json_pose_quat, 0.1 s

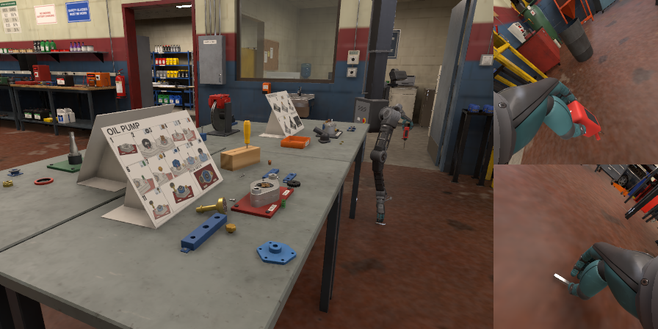R 5 -354 40, 3 8 -100, -41 -91 -8, 16, tips 16 33 123, 21 63 124, 4 66 125, -12 66 122. L 500 222 691, 0 0 -100, -91 42 0, 36, tips 15 -21 124, 22 -71 125, 4 -72 125, -12 -65 122. Base. Camera -1407 -2591 1237, 12 95 -29, 99 -12 1
{"right": {"position": [0.005, -0.354, 0.040], "rotation": [0.041, -0.977, 0.208, -0.009], "gripper": 0.016, "thumb": [0.016, 0.033, 0.123], "index": [0.021, 0.063, 0.124], "middle": [0.004, 0.066, 0.125], "ring": [-0.012, 0.066, 0.122]}, "left": {"position": [0.500, 0.222, 0.691], "rotation": [0.001, -0.537, 0.844, 0.001], "gripper": 0.036, "thumb": [0.015, -0.021, 0.124], "index": [0.022, -0.071, 0.125], "middle": [0.004, -0.072, 0.125], "ring": [-0.012, -0.065, 0.122]}, "base": [0.000, 0.000, 0.000]}

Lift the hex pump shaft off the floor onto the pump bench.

{"right": {"position": [0.005, -0.353, 0.029], "rotation": [0.032, -0.978, 0.208, -0.005], "gripper": 0.022, "thumb": [0.015, 0.029, 0.125], "index": [0.021, 0.065, 0.126], "ring": [-0.012, 0.067, 0.122]}, "left": {"position": [0.501, 0.222, 0.691], "gripper": 0.021, "thumb": [0.018, -0.061, 0.109], "index": [0.020, -0.047, 0.117], "middle": [0.004, -0.058, 0.120], "ring": [-0.011, -0.063, 0.121]}}
